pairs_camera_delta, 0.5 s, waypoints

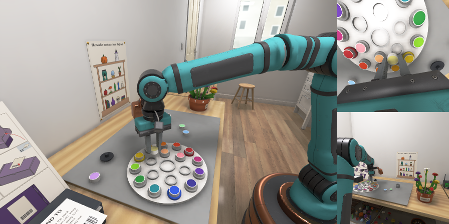R -51 125 551, -2 90 43, -88 19 -44, 28. Camera 417, 2 -91 -42

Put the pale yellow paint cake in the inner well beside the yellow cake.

position x=-10 y=+15 z=-13 rotation rx=-0.5 ry=+2.2 rz=+0.9 grip=-28
